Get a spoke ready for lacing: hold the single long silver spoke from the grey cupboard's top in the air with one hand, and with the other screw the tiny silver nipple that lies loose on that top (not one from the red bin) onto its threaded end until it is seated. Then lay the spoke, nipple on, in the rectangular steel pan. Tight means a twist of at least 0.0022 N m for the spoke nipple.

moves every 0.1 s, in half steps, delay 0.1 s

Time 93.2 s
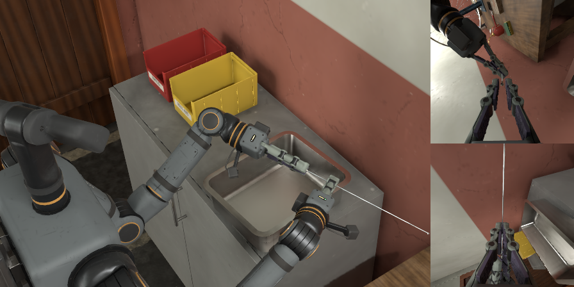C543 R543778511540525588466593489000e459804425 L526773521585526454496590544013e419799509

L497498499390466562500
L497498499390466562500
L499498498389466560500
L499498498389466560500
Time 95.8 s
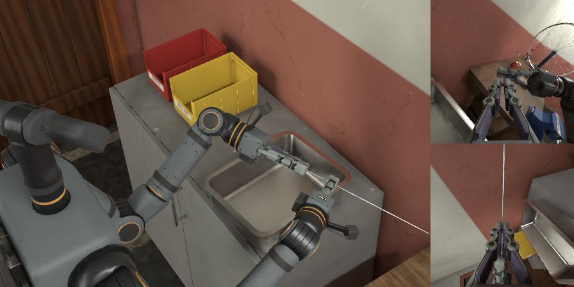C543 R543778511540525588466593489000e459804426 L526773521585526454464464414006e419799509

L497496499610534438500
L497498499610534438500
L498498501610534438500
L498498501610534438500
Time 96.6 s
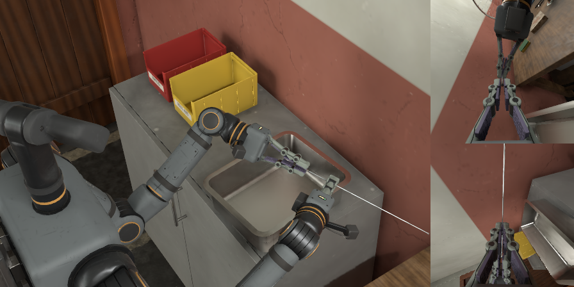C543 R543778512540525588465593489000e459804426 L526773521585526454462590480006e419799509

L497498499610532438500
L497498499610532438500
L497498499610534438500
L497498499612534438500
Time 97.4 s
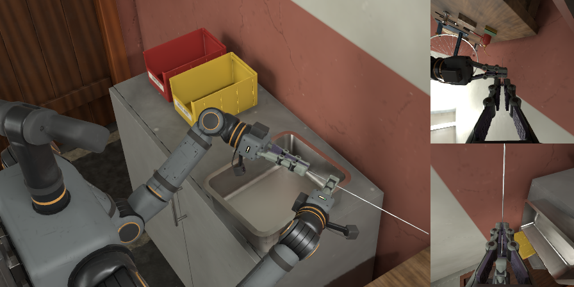C543 R543778511540525588465593489000e459804426 L526773521585526453545513588006e419799510

L497496499612532438500
L497498499612532438500
L497498499610534438500
L497498499610534438500
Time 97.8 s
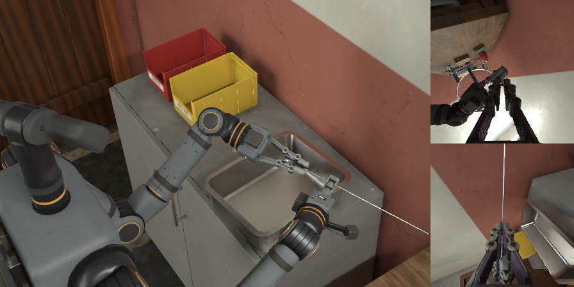C543 R543778511540525588465593489000e459804426 L526773521585526454552445565006e419799509

L497498499610534438500
L497498499612534438500
L497496499612534438500
L497496499610534438500
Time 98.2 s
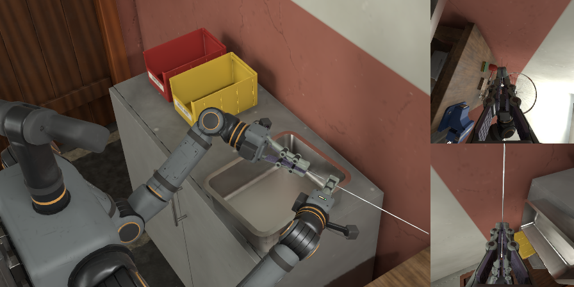C543 R543778511540525588465593489000e459804425 L526773521585526454523403488006e419799509

L497496499589526450500
L497498499551516472500
L497498499519506489500
hold
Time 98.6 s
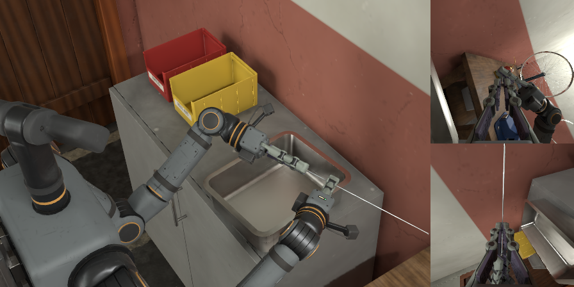C543 R543778511540525588465593489000e459804425 L526773521585526454493419442006e419799509

hold
hold
L497498499500500500507
hold
hold
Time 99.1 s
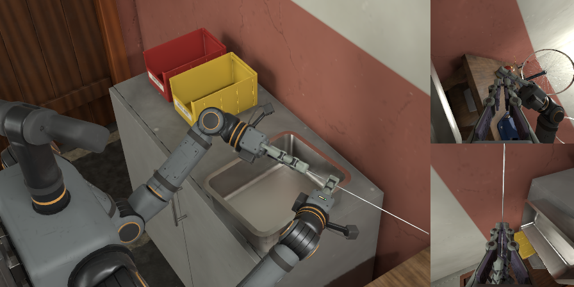C543 R543778511540525588465593489000e459804425 L526773521585526454493420441006e419799509

hold
hold
hold
L497498499477492513500
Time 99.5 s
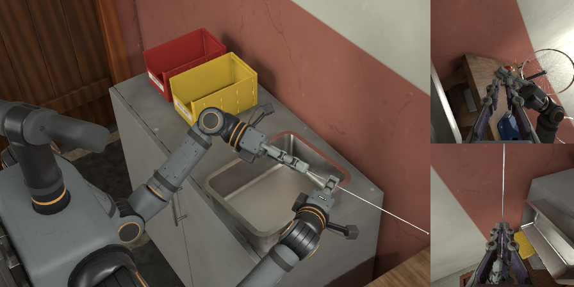C543 R543778511540525588466593489000e459804425 L526773521585526454493420441013e419799509

L497498499440482532500
L497498499407472551500
L499498498393468560500
L499498498390466562500
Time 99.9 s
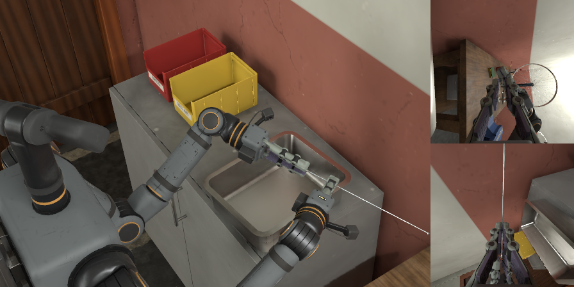C543 R543778511540525588466593489000e459804425 L526773521585526454523403488013e419799509

L499498498390466562500
L497498499390466562500
L497496499390466562500
L497498499390466562500
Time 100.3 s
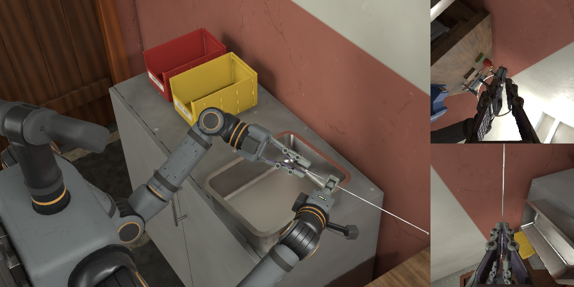C543 R543778511540525588466593489000e459804425 L526773521585526454551436558013e419799509

L497498499390466562500
L497498499390466562500
L497498499390466562500
L497498499390466562500
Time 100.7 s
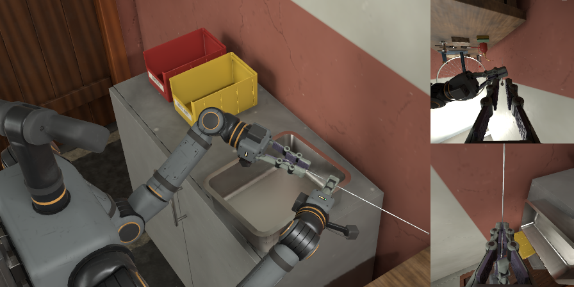C543 R543778511540525588466593489000e459804425 L526773521585526454544512589013e419799509

L497498499390466562500
L497498499390466562500
L499498498389466560500
L499498498389466560500
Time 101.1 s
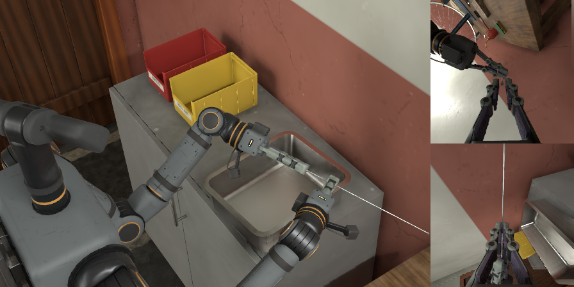C543 R543778511540525588466593489000e459804425 L526773521585526454513574566013e419799509

L497498499390466562500
L497498499390466562500
L497498499390466562500
L497498499388466562500
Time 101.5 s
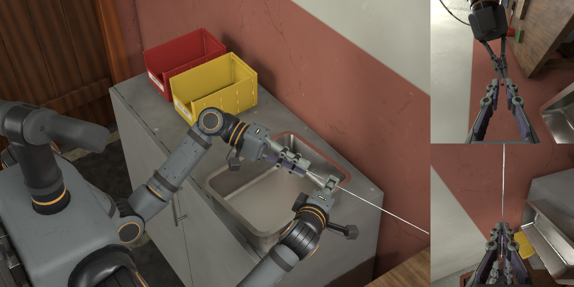C543 R543778511540525588466593489000e459804425 L526773521585526454470595499013e419799509

L497498499388466562500
L498498501390466562500
L499498498389466560500
L499498498389466560500
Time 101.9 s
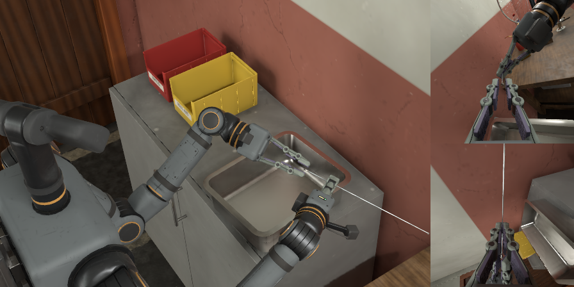C543 R543778511540525588466593489000e459804425 L526773521585526454447543427013e419799509

L497498499390466562500
L497496499390466562500
L497496499390466562500
L497498499411472550500
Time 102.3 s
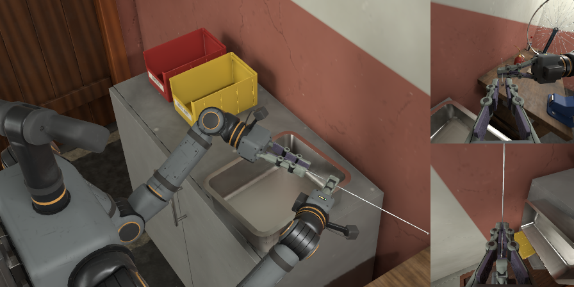C543 R543778511540525588466593489000e459804425 L526773521585526454460473412013e419799510

L497498499449484528500
hold
hold
L499498498500500500500
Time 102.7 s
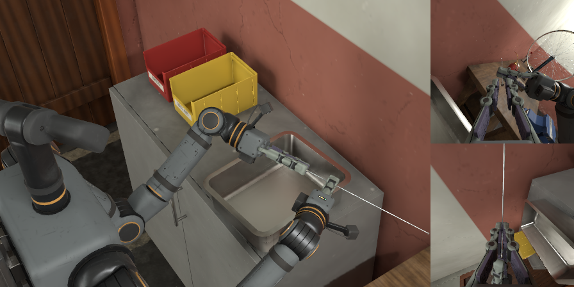C543 R543778511540525588466593489000e459804425 L526773521585526454476441423013e419799509

hold
L497498499500500500493
L497498499
hold
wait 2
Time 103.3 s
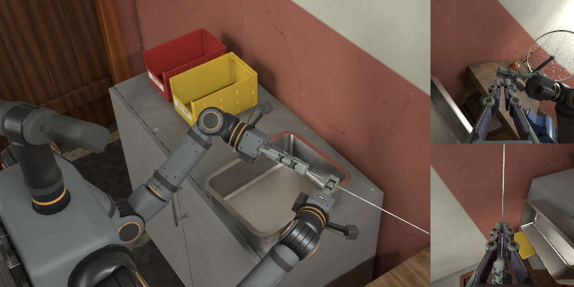C543 R543778511540525588466593489000e459804425 L526773521585526454476441423006e419799509

hold
L497498499521506488500
L497498499559518466500
L497498499593528449500
L497498499607532440500
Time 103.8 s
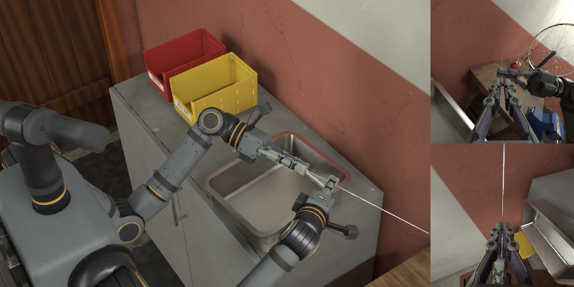C543 R543778511540525588466593489000e459804426 L526773521585526454464463414006e419799509

L497498499610534438500
L497498499610534438500
L499498498613534439500
L500498500612534438500
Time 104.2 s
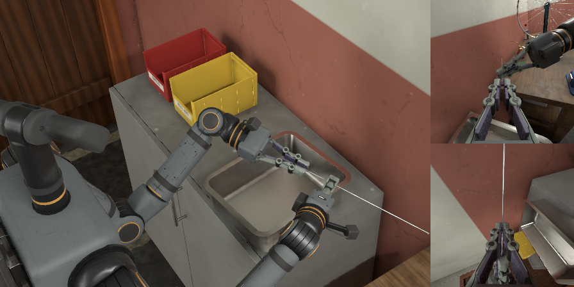C543 R543778511540525588466593489000e459804426 L526773521585526454447533422006e419799509

L498498501610534438500
L498498501610534438500
L497498499610532438500
L497496499612534438500
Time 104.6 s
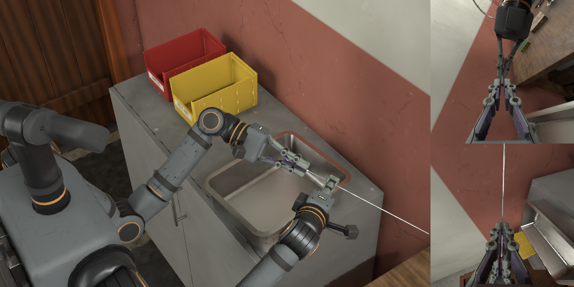C543 R543778512540525588465593489000e459804426 L526773521585526454461590479006e419799509

L499498498612534438500
L499498498610534438500
L497498499610532438500
L497498499610532438500
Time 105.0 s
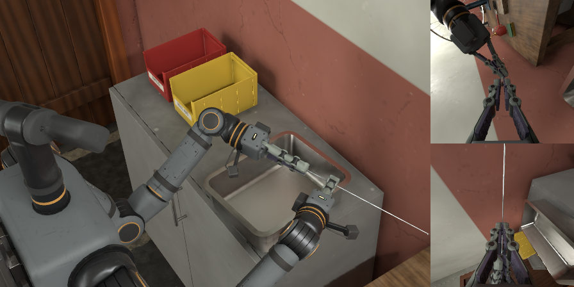C543 R543778511540525588465593489000e459804426 L526773521585526454502586551006e419799509

L497496499612534438500
L499496498610534438500
L500496500610534438500
L497498499610534438500
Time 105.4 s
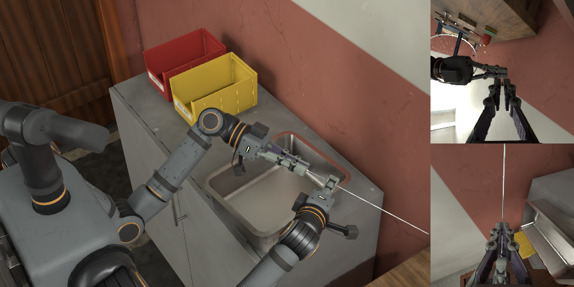C543 R543778511540525588465593489000e459804425 L526773521585526454541523588006e419799509

L497498499612534438500
L497498499612532438500
L499496498610532438500
L499496498610534438500
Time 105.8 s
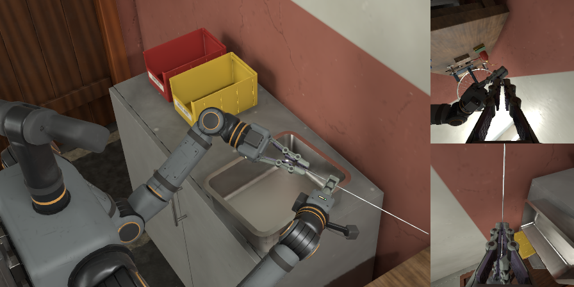C543 R543778511540525588465593489000e459804425 L526773521585526454551437558006e419799509

L497498499610534438500
L497498499610534438500
L497498499610534438500
L497496499612534438500
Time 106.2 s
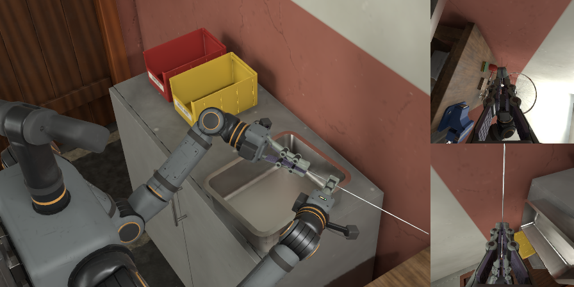C543 R543778511540525588465593489000e459804425 L526773521585526454523403489006e419799509

L497498499589528450500
L497498499550516470500
L497498499519506489500
hold
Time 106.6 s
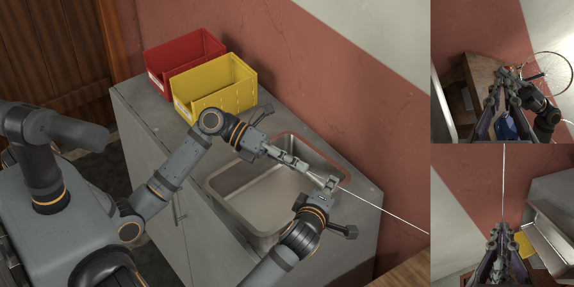C543 R543778511540525588465593489000e459804425 L526773521585526454493419442006e419799509

hold
hold
L499498498498500501507
hold
hold
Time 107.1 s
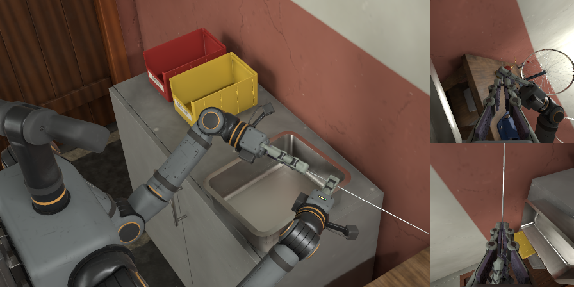C543 R543778511540525588465593489000e459804425 L526773521585526454493419442008e419799509

L497498499
L497498499479492512500
L497498499442480531500
L497498499409472551500
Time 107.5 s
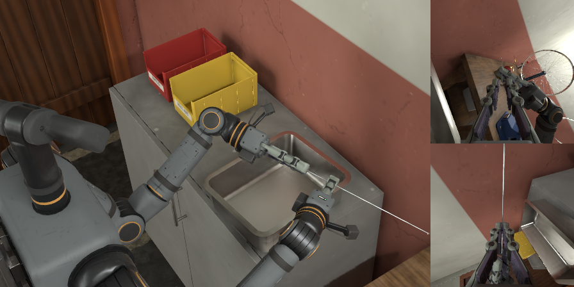C543 R543778511540525588466593489000e459804425 L526773521585526454498414449013e419799509

L497498499392468558500
L497498499390466562500
L497498499390466562500
L497498499390466562500
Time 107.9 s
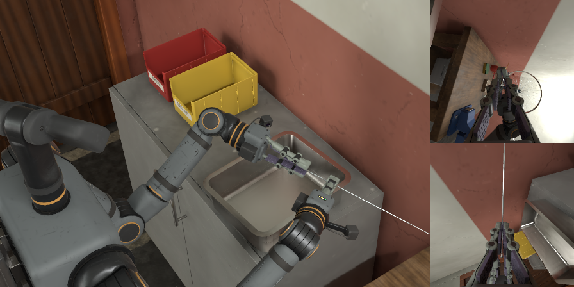C543 R543778511540525588466593489000e459804425 L526773521585526454532406507013e419799509

L497498499390466562500
L497498499390466562500
L499498498390466562500
L499498498389466560500
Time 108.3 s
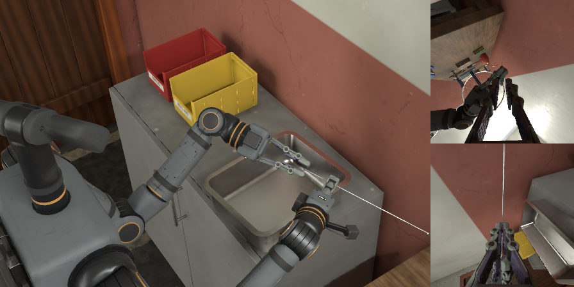C543 R543778511540525588466593489000e459804425 L526773521585526454553453571013e419799509

L499498498389466560500
L497498499390466562500
L497498499388466562500
L497498499388466562500
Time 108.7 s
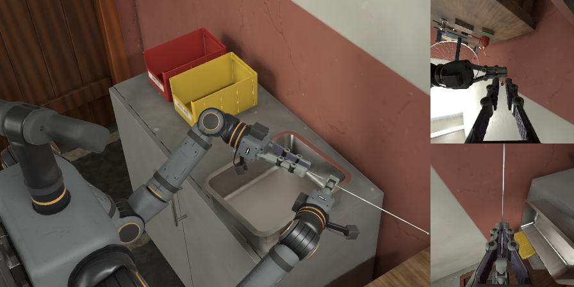C543 R543778511540525588466593489000e459804425 L526773521585526454533542585013e419799509

L497498499390466562500
L497498499390466562500
L497496499389466560500
L497498499389466560500
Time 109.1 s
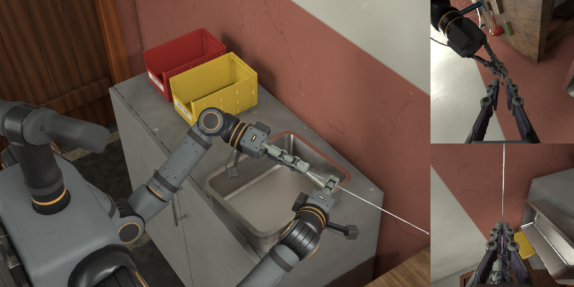C543 R543778511540525588466593489000e459804425 L526773521585526454496590544013e419799509

L497498499389466560500
L497498499390466562500
L499498498390466562500
L499498498390466562500
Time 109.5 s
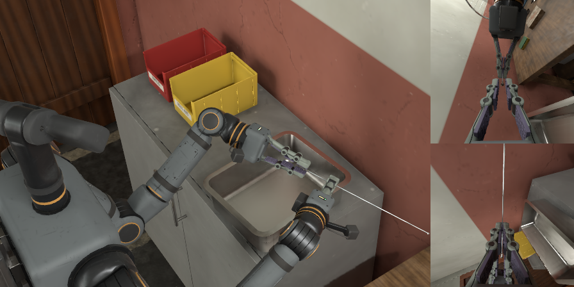C543 R543778511540525588466593489000e459804425 L526773521585526454458586471013e419799509

L497498499389466560500
L497498499389466560500
L497498499389466560500
L497498499390466562500
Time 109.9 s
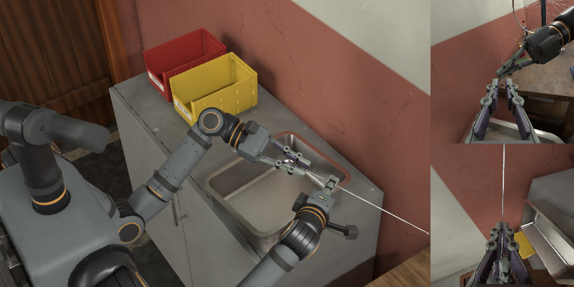C543 R543778511540525588465593489000e459804425 L526773521585526454448524418013e419799509

L497498499390466562500
L497498499411472550500
L499498498449484528500
hold
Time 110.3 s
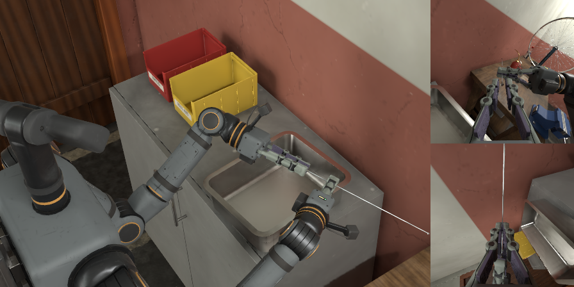C543 R543778511540525588466593489000e459804425 L526773521585526454474444421013e419799509

L497498499496500502500
hold
L498498501500500500500
hold
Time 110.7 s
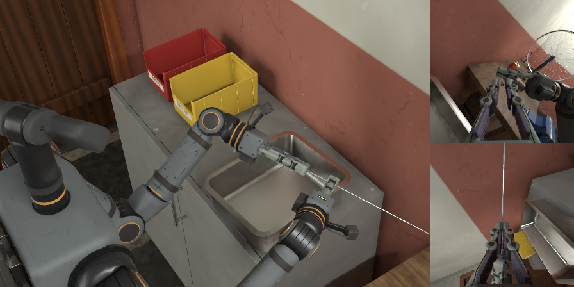C543 R543778511540525588466593489000e459804425 L526773521585526454476441423013e419799509

L499498498500500500493
hold
hold
L497496499
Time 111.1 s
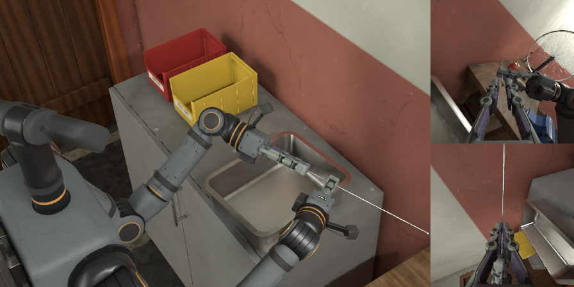C543 R543778511540525588466593489000e459804425 L526773521585526454476441423013e419799509

hold
hold
L497498499523506487500
L497498499559518466500
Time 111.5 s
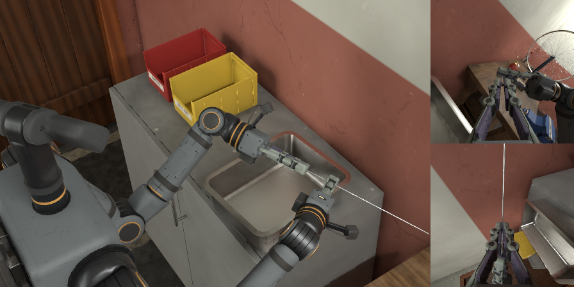C543 R543778511540525588465593489000e459804426 L526773521585526454474444421006e419799509

L497498499593528449500
L497498499607532440500
L497498499610534438500
L497498499610534438500
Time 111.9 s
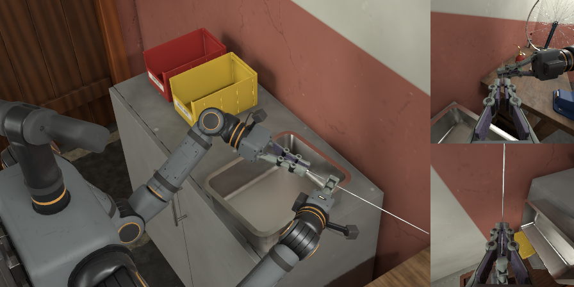C543 R543778511540525588465593489000e459804426 L526773521585526454450513414006e419799509

L497498499610534438500
L498498501610534438500
L498498501612534438500
L498496501612534438500
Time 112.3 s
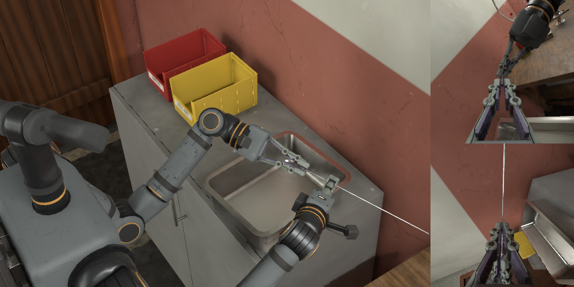C543 R543778511540525588465593489000e459804426 L526773521585526454455580462006e419799509

L497496499610534438500
L497496499610534438500
L497498499610534438500
L497498499612534438500
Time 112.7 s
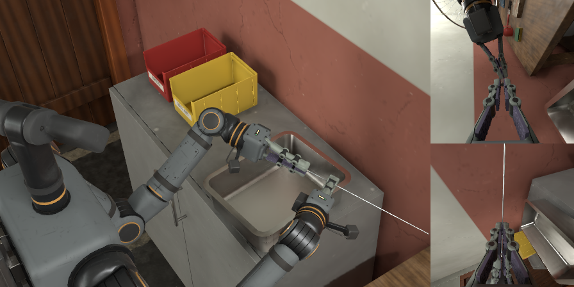C543 R543778511540525588465593489000e459804426 L526773521585526454491593535006e419799509

L497498499612532438500
L497498499610532438500
L497496499610534438500
L497496499611534440500
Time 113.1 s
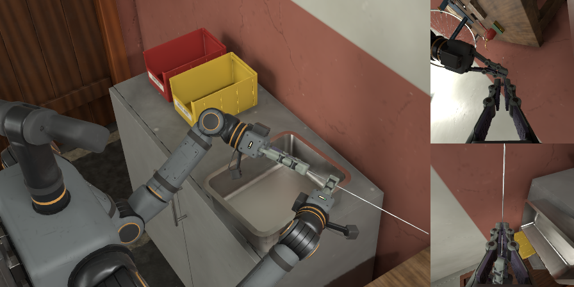C543 R543778511540525588465593489000e459804426 L526773521585526454528552581006e419799509

L497496499612534438500
L497498499612534438500
L497498499610534438500
L497498499610534438500
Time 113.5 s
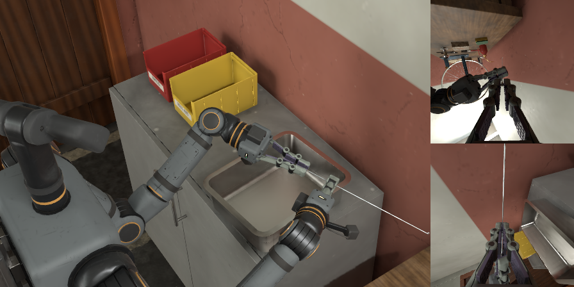C543 R543778511540525588465593489000e459804425 L526773521585526454552472581006e419799509

L497498499610534438500
L498498501610534438500
L498496501610534438500
L497496499612534438500
